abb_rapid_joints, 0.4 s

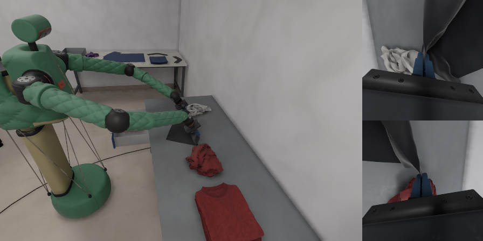R joints 87 36 -109 72 66 -44 141, 1057 -294 938, 55 0 -83, 83 0 55, 2. L joints 75 21 -93 65 51 -54 148, 1067 90 885, 56 0 -83, -83 0 -56, 2. Torso joints 783. Base. Camera 655 -1284 1814, 21 78 -58, 97 -22 5
T_ROB_R: MoveAbsJ [86.9,36.4,-108.7,72.1,66.2,-44.1,141.3], vmax, fine, tool0;
T_ROB_R: g_MoveTo 1.8;
T_ROB_L: MoveAbsJ [74.8,21.5,-93.2,64.8,50.9,-54.0,147.8], vmax, fine, tool0;
T_ROB_L: g_MoveTo 2.3;
Set_torso [782.6];
Set_base [0.0,0.0,0.0];

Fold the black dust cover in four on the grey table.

T_ROB_R: MoveAbsJ [84.8,34.8,-109.0,68.9,65.1,-41.6,141.4], vmax, fine, tool0;
T_ROB_R: g_MoveTo 0.0;
T_ROB_L: MoveAbsJ [73.1,19.8,-94.0,61.5,49.9,-51.4,148.1], vmax, fine, tool0;
T_ROB_L: g_MoveTo 0.0;
